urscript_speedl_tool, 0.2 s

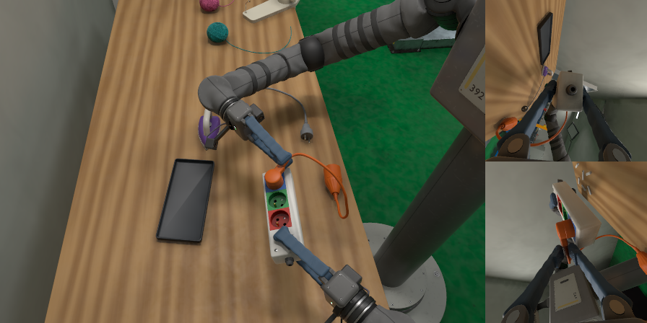R 80 629 479, 62 5 -78, 19 96 21, 11. L 78 678 313, -65 7 76, -22 -97 -10, 42. Camera 845, -1 80 60, 100 1 0

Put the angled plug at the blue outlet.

speedl(in_tool([0.000, 0.000, 0.000, 0.00, 0.00, 0.00]), a=5) # right
rq_move(202) # right
speedl(in_tool([0.000, 0.000, 0.000, 0.00, 0.00, 0.00]), a=5) # left
rq_move(190) # left
